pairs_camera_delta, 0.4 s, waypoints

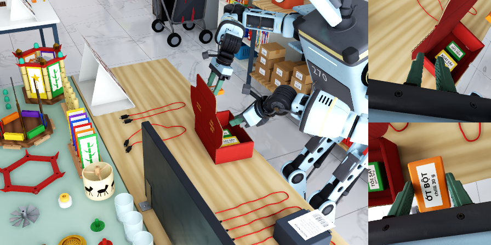R 119 -142 1733, -33 84 42, -37 -53 76, 54. L 172 -7 1368, -56 28 78, 61 -50 62, 20. Base. Camera 987, 1 -83 -56

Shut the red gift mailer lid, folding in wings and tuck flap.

R: position x=+35 y=+99 z=-122 rotation rx=-0.3 ry=+3.7 rz=+2.5 grip=-11 | L: position x=+1 y=+1 z=-1 rotation rx=+0.1 ry=-0.1 rz=+0.2 | base forward=+0 left=+0 turn_left=+0.0
